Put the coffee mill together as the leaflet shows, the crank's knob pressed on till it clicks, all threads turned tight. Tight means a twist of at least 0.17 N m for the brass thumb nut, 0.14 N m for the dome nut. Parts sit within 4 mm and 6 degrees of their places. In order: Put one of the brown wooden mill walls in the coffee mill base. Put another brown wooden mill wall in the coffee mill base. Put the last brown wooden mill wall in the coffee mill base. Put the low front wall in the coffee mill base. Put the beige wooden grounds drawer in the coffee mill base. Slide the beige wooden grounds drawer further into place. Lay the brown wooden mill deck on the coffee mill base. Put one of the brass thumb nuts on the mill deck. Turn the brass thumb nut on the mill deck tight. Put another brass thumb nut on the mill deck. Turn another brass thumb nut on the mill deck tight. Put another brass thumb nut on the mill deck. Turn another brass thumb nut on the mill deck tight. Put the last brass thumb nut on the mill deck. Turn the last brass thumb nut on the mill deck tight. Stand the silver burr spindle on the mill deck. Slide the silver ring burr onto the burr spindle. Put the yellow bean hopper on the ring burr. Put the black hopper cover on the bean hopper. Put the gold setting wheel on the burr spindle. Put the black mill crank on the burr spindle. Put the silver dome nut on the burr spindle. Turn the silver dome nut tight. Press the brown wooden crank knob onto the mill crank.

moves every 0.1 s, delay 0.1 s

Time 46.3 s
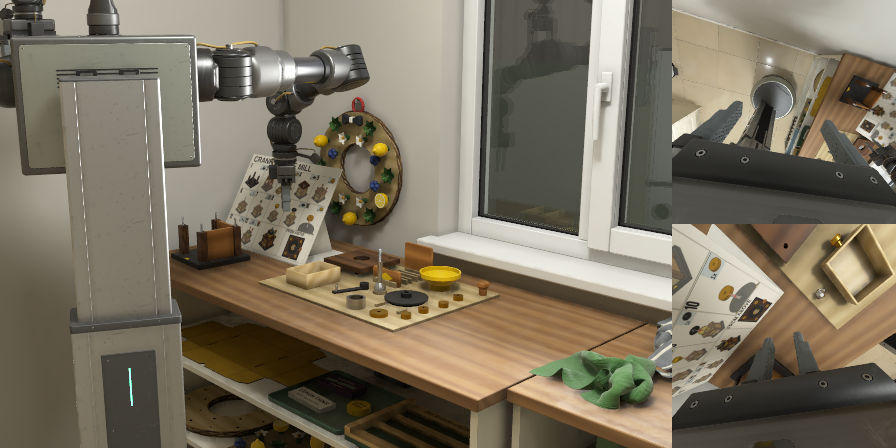C513 R474625825500600500507500400028e514527789 L320529770500600500571500571110e275453724

R567501481500521500500
R566502481500521499500
R566503481500521499500
R566504481500521500500
R565506481500520500500
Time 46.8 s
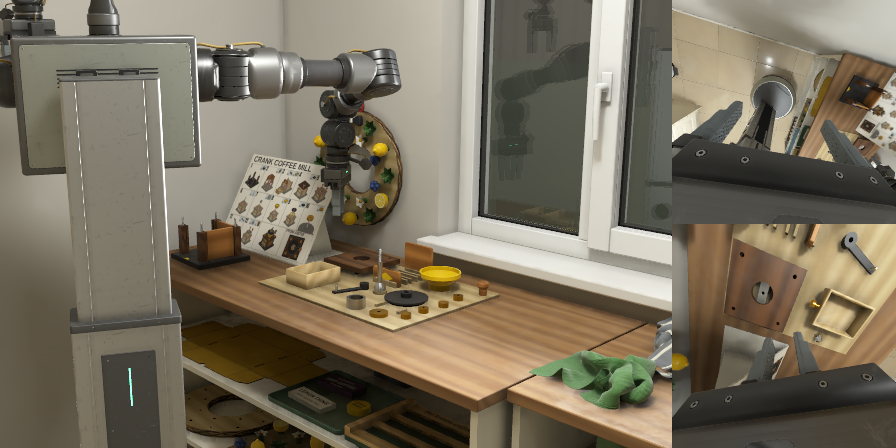C513 R509626816500600500468500405028e530529766 L320529770500600500571500571110e275453724

R566508481500520500500
R565510482500520499500
R563511482500520499500
R555513484500518499500
R546513487500515500500
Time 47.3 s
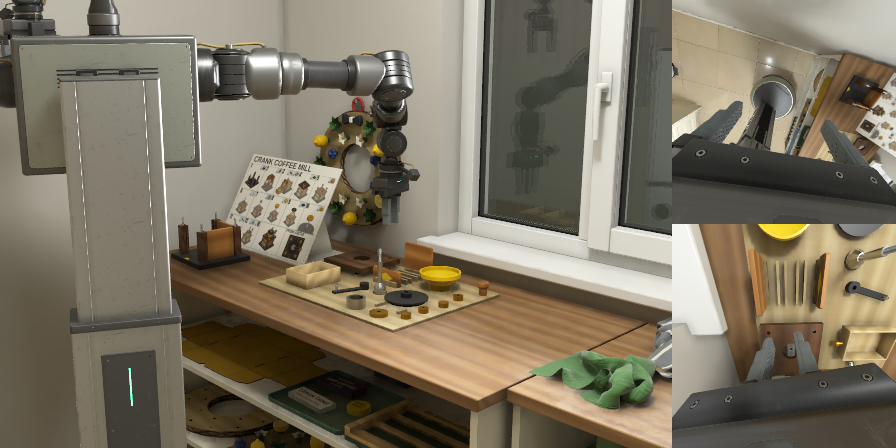C513 R543632807500600500436500423028e534530755 L320529770500600500571500570110e275453724

R537513490500511500500
R527511493500508499500
R515509496500505499500
R507506498
R502503499
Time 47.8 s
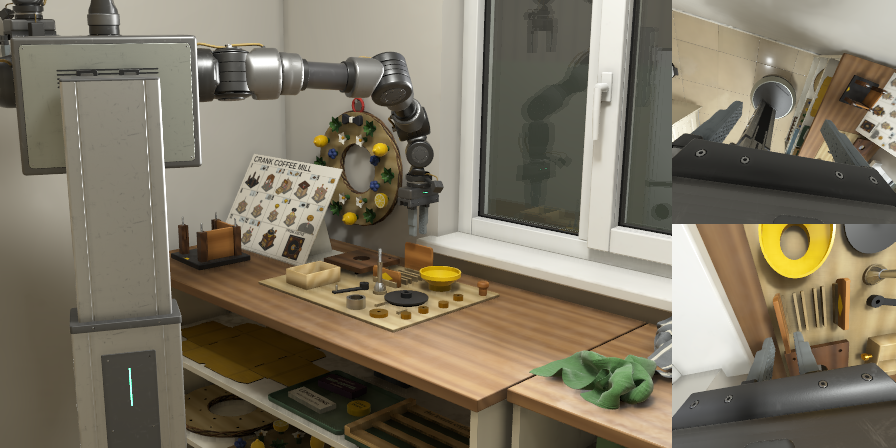C513 R556638804500600500427500432028e533532758 L320529770500600500571500570110e275453724

hold
hold
hold
hold
R500504500
R500508500
